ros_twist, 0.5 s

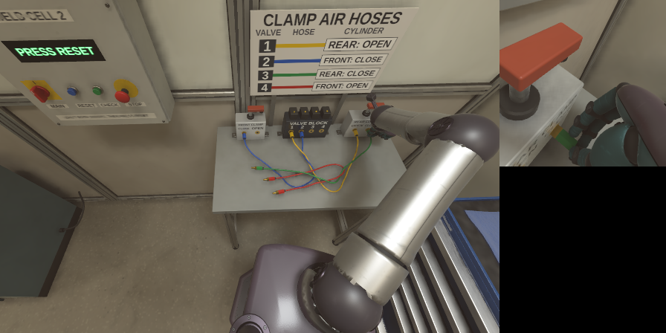R 742 -197 62, 23 14 -96, 50 -86 0, 4, tips 13 33 125, 24 55 126, 7 49 127, -10 41 61, -21 40 55. Base. Camera 10 170 763, 52 14 -84, 25 -97 0

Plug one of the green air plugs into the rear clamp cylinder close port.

twist: {linear: {x: 0.002, y: 0.001, z: 0.005}, angular: {x: 0.00, y: 0.00, z: 0.00}}
gripper: {position: 0.018}
thumb: {thumb_x: -0.001, thumb_y: -0.032, thumb_z: 0.005}
index: {index_x: 0.002, index_y: 0.028, index_z: 0.004}
middle: {middle_x: 0.002, middle_y: 0.043, middle_z: 0.005}
ring: {ring_x: 0.000, ring_y: -0.004, ring_z: 0.008}
little: {little_x: -0.001, little_y: 0.000, little_z: 0.005}
cmd_vel: {linear: {x: -0.001, y: 0.000}, angular: {z: -0.002}}
